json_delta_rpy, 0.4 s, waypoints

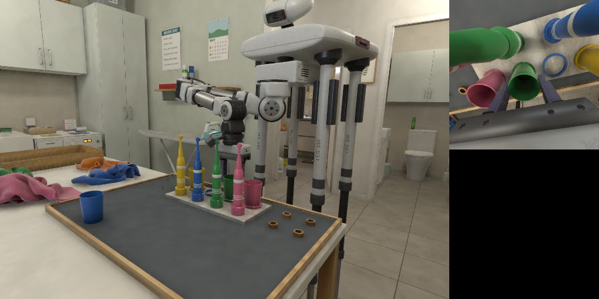R 529 76 88, -1 -1 -100, 14 -99 0, 56. Base. Camera 1090 669 333, -65 -74 -17, -75 66 2

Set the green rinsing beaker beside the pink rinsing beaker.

{"arm": {"position": {"x": 0.1, "y": -0.1, "z": -1.9}, "grip": 0.61}}
